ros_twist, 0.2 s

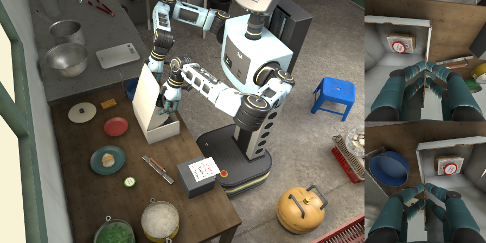R 495 -86 178, 36 0 -93, 6 100 2, 0, tips 19 -8 131, 19 6 131, -19 6 131, -19 -7 131. L 492 94 179, 36 2 -93, -9 100 -2, 0, tips 19 7 131, 19 -6 131, -19 -8 131, -19 5 132. Base. Camera 722 821 1012, -25 -59 -77, -92 39 0

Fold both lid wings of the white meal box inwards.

right_twist: {linear: {x: -0.036, y: -0.004, z: -0.041}, angular: {x: 0.03, y: -0.44, z: -0.02}}
right_gripper: {position: 0.000}
right_thumb: {thumb_x: 0.000, thumb_y: 0.000, thumb_z: 0.000}
right_index: {index_x: 0.000, index_y: 0.000, index_z: 0.000}
right_middle: {middle_x: 0.000, middle_y: 0.000, middle_z: 0.000}
right_ring: {ring_x: 0.000, ring_y: 0.000, ring_z: 0.000}
left_twist: {linear: {x: -0.037, y: -0.005, z: -0.042}, angular: {x: 0.00, y: -0.45, z: 0.01}}
left_gripper: {position: 0.000}
left_thumb: {thumb_x: 0.000, thumb_y: 0.000, thumb_z: 0.000}
left_index: {index_x: 0.000, index_y: -0.007, index_z: 0.007}
left_middle: {middle_x: 0.000, middle_y: 0.005, middle_z: 0.000}
left_ring: {ring_x: 0.000, ring_y: 0.000, ring_z: 0.000}
cmd_vel: {linear: {x: 0.000, y: 0.000}, angular: {z: 0.00}}
